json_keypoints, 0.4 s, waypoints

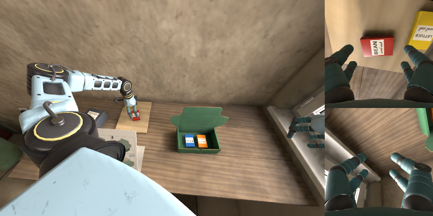R 585 -206 310, 21 2 -98, -6 100 1, 44, tips 19 -30 131, 19 30 131, -19 30 131, -19 -30 131. L 377 520 77, 5 -5 -100, 66 75 0, 92, tips 19 54 131, 19 -54 131, -19 -54 131, -19 55 131. Base. Head 40 50. Camera 113 51 704, 49 41 -77, 64 -77 0
{"right": {"points": [559.5, -207.7, 427.5, 586.6, -237.4, 310.0, 582.9, -173.8, 310.4], "thumb": [18.6, -30.1, 131.4], "index": [18.6, 29.7, 131.2], "middle": [-18.6, 30.1, 130.8], "ring": [-18.6, -30.0, 131.0]}, "left": {"points": [370.5, 526.3, 196.8, 413.8, 562.8, 77.1, 340.2, 478.1, 77.2], "thumb": [18.6, 54.1, 131.0], "index": [18.6, -54.3, 131.0], "middle": [-18.6, -54.2, 131.1], "ring": [-18.6, 54.6, 131.4]}, "base": [0.0, 0.0, 0.000], "head": [0.697, 0.873]}

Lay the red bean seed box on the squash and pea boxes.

{"right": {"points": [559.7, -208.0, 427.4, 586.8, -237.7, 309.8, 583.1, -173.5, 310.3], "thumb": [18.6, -30.4, 131.5], "index": [18.6, 30.6, 131.2], "middle": [-18.6, 29.6, 130.9], "ring": [-18.6, -30.4, 131.0]}, "left": {"points": [369.9, 520.8, 146.4, 410.8, 560.1, 26.6, 342.6, 470.3, 26.9], "thumb": [18.6, 54.0, 131.0], "index": [18.6, -53.8, 130.9], "middle": [-18.6, -54.0, 131.0], "ring": [-18.6, 54.8, 131.3]}, "base": [-0.1, -0.2, 0.000], "head": [0.695, 0.873]}
